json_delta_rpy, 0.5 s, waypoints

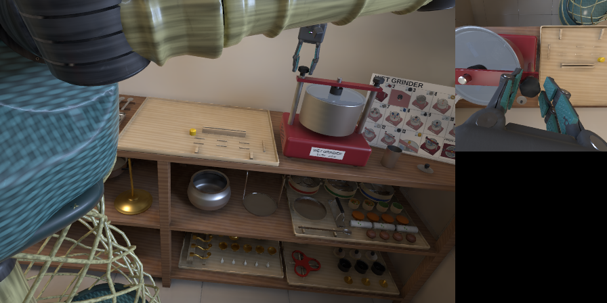R 847 -171 318, 0 0 -100, -34 94 0, 43. Base. Camera -118 -574 581, 69 49 -54, 63 -77 10

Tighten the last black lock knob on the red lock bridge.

{"arm": {"position": {"x": 0.5, "y": -0.6, "z": 0.3}, "grip": 0.21}}
